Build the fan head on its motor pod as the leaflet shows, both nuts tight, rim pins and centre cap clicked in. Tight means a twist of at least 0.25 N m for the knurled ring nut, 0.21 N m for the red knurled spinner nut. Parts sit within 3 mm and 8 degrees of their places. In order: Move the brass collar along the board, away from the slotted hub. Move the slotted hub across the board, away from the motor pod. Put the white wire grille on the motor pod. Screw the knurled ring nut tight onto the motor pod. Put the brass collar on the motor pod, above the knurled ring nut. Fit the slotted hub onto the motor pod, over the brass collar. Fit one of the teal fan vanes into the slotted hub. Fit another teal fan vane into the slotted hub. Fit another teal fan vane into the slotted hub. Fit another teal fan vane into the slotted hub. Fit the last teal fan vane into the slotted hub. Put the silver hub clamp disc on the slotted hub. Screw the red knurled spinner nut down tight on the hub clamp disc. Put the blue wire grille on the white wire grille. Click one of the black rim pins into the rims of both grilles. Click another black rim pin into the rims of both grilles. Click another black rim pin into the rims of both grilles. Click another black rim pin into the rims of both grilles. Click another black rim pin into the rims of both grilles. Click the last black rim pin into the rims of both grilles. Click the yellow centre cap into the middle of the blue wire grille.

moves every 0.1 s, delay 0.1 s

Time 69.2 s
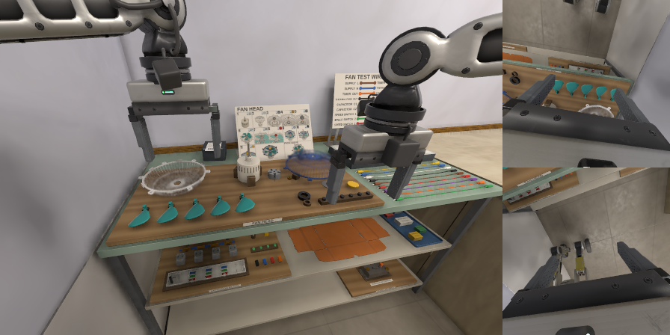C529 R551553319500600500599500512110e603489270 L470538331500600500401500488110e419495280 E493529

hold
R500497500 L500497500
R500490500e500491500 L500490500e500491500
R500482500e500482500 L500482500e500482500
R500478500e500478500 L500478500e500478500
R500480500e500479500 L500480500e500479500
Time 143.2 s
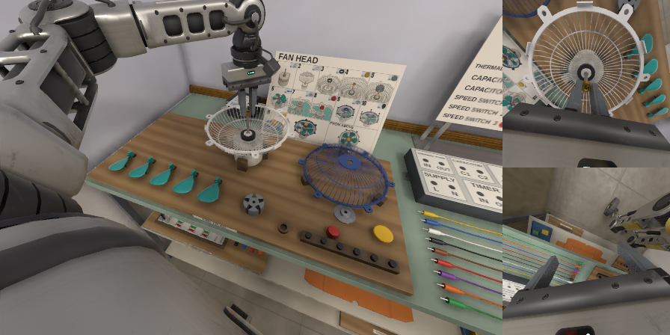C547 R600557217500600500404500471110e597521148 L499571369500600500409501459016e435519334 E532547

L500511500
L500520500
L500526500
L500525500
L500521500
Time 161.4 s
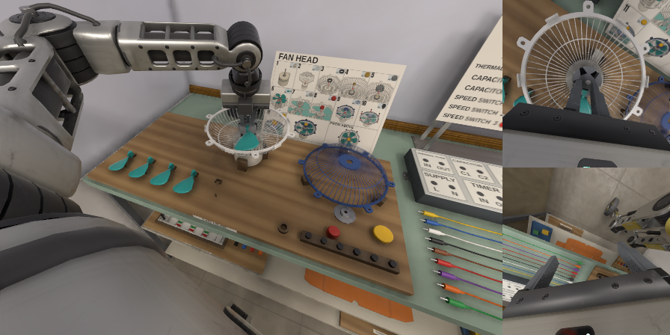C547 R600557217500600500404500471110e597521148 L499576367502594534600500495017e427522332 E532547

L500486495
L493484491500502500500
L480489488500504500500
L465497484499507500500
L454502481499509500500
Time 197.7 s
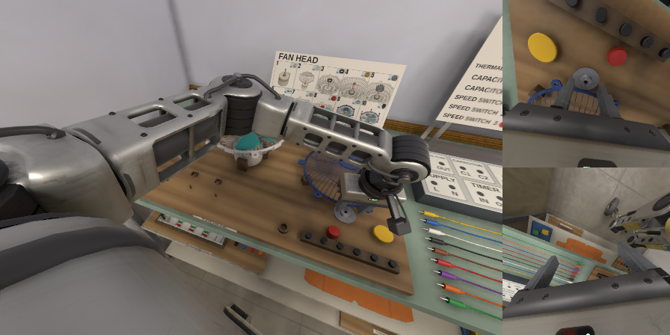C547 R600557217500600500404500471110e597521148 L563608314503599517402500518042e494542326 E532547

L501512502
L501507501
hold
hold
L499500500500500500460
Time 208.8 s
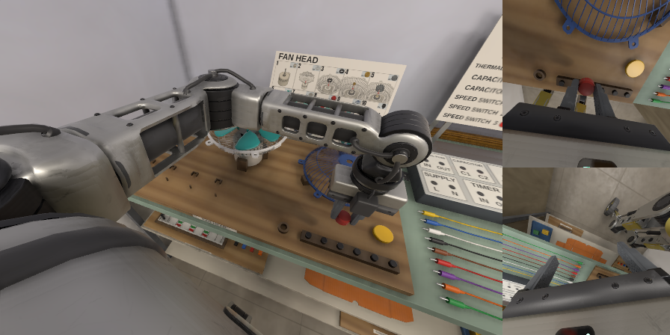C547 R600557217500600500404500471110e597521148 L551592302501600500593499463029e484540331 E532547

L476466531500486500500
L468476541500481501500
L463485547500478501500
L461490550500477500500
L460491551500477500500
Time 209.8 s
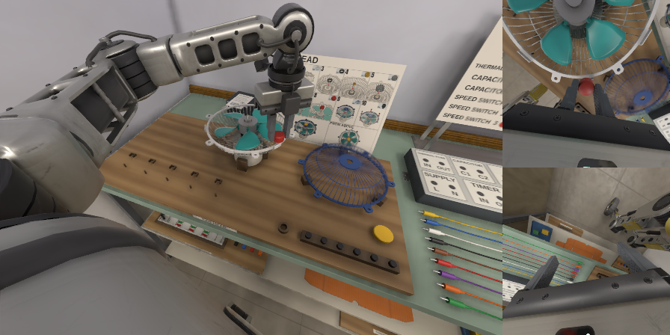C547 R600557217500600500404500471110e597521148 L516572347501600500594499533029e445531337 E532547

L463492547501478500500
L471497536501483500500
L481502524500489500500
L491503511500495501500
L498502503
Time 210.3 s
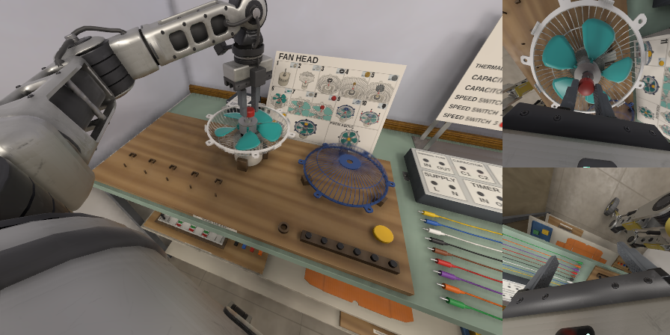C547 R600557217500600500404500471110e597521148 L499569368501600500577499563029e436530335 E532547

hold
hold
L500500500
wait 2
L501504500
L501508500500503499500
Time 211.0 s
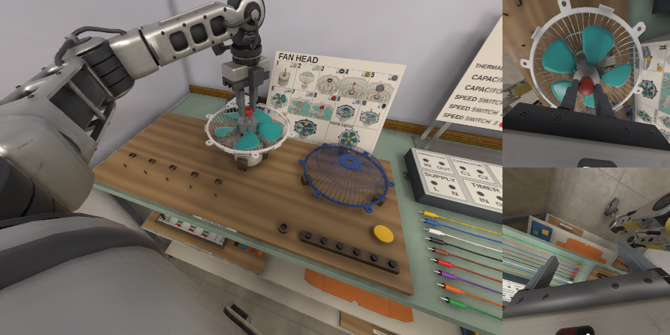C547 R600557217500600500404500471110e597521148 L498570369500600500577500564029e436530335 E532547

L501507500500516499500
L500504500500532500500e499498500
L500501500500545500500e499496500
L500501500500552500500
L500501500501555500500
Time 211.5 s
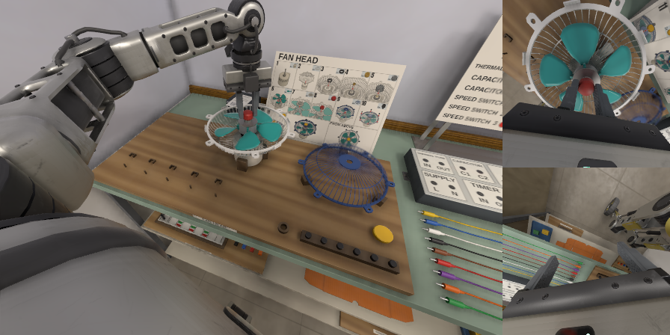C547 R600557217500600500404500471110e597521148 L499572369501600500598500518029e436530335 E532547

L500501500501556500500
L501501500500556500500
L501500500500556500500
L501500500500556500500
L501500500500557500500
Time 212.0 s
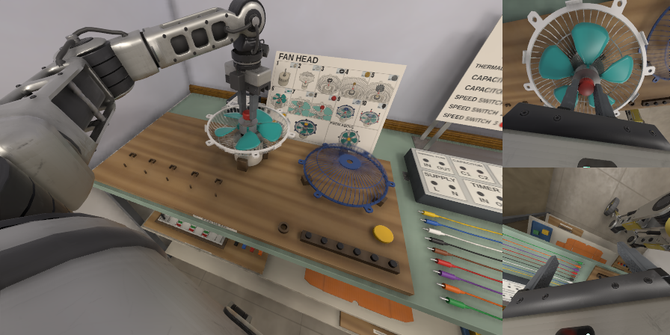C547 R600557217500600500404500471110e597521148 L499572369500600500566500425029e436530335 E532547

L501500500500557499500
L501499500500556500500
L501499500500556500500
L501499500500556499500
L501499500500556499500
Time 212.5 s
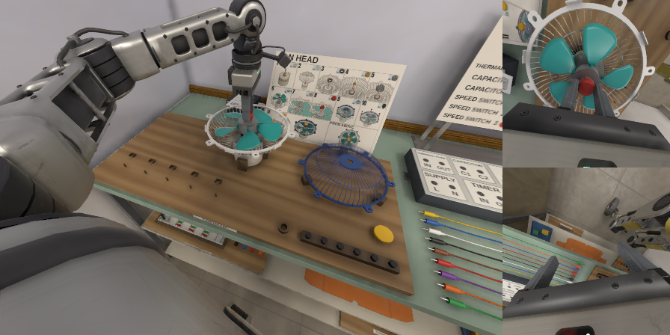C547 R600557217500600500404500471110e597521148 L499572369500600500468500405029e437530335 E532547

L501499500500556500500e499497501
L501499500500557499500
L501499500500557499500
L501499500500556500500
L501499499500556499500
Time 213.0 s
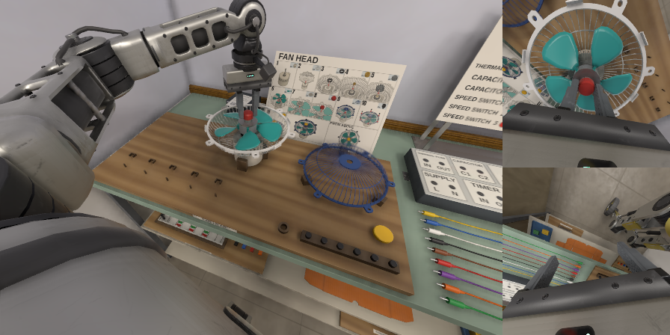C547 R600557217500600500404500471110e597521148 L499572369500600500402500480029e436530335 E532547

L501499499500556499500
L501499500500555499500
L500499500500550499500
L500499500500541499500
L500499500500524499500
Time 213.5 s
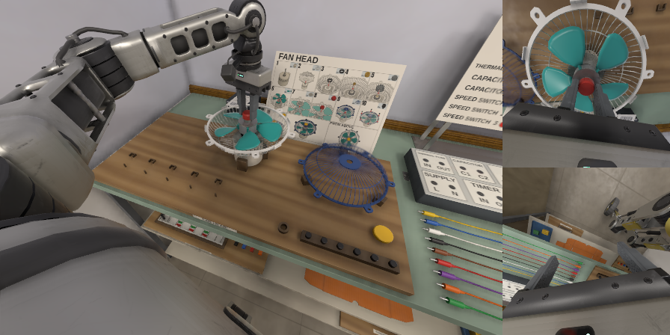C547 R600557217500600500404500471110e597521148 L499572369500600500428500569029e436530335 E532547

hold
hold
hold
L500499500500500500510
hold
hold
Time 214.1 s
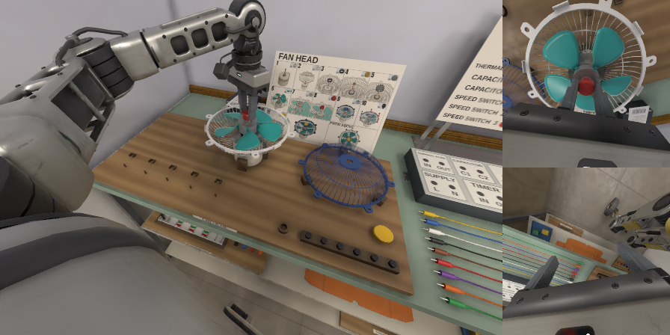C547 R600557217500600500404500471110e597521148 L499572369500600500438499579039e436530335 E532547

hold
L500501500500491499500
L500500500500476499500e499498501
L500500500499461500500
L500500500499451500500
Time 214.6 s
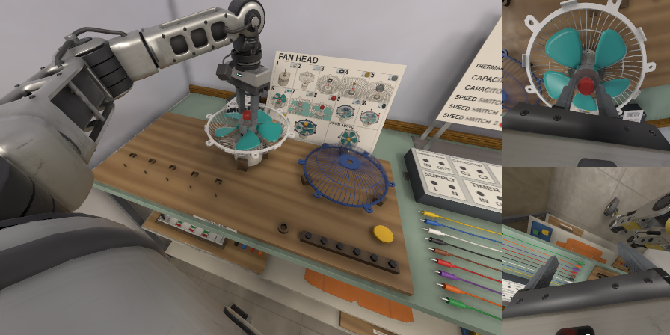C547 R600557217500600500404500471110e597521148 L499572369500600500426500568039e436530335 E532547

L500500500500447500500
L500500500500445500500
L500500500500444500500
L500500500500444500500e500499501
L500500500500445500500
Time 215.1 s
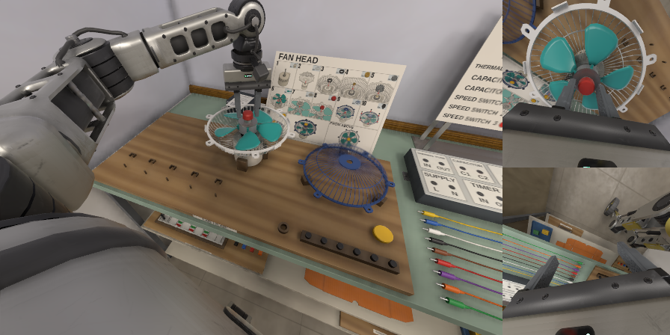C547 R600557217500600500404500471110e597521148 L499572369500600500403500477039e436530335 E532547

L500500500500445500500
L500500500500445500500
L500500500500445500500
L500500500500444500500e499498500
L500500500500444500500
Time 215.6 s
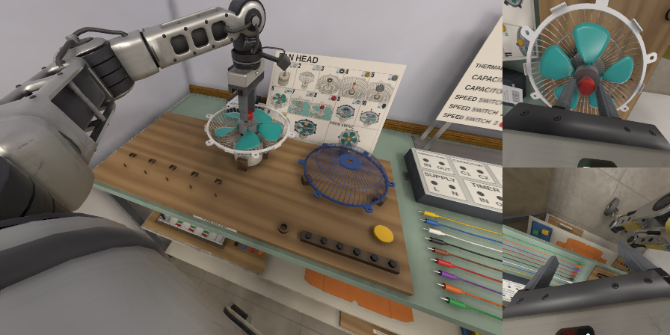C547 R600557217500600500404500471110e597521148 L499572369500600500468500405039e436530335 E532547

L500500500500445499500
L500500500500445499500
L500500500500444500500
L500500500499444500500
L500500500499445500500
